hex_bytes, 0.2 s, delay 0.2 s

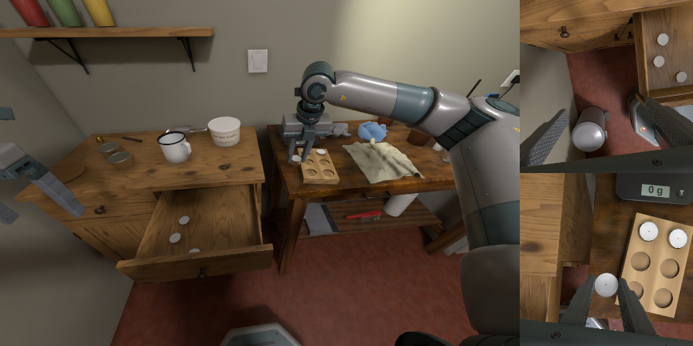R 127 360 485, -1 98 21, 100 0 5, 37. L -479 323 228, 0 100 0, 99 0 12, 128. Base. Head -7 41. Camera 589, 0 66 75, 100 0 0

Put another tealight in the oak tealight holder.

86E9A9838800800800BAA800800800800800800000800800800800800
